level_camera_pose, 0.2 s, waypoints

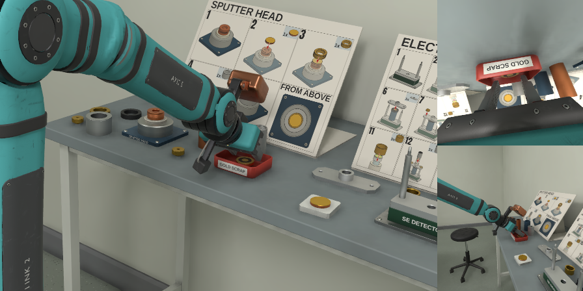R 85 565 1377, 37 63 68, -88 1 47, 45. Camera 600, 2 37 93, 100 -5 0
R521641594537563568412501547045

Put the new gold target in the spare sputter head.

R526634586539565565414500551049
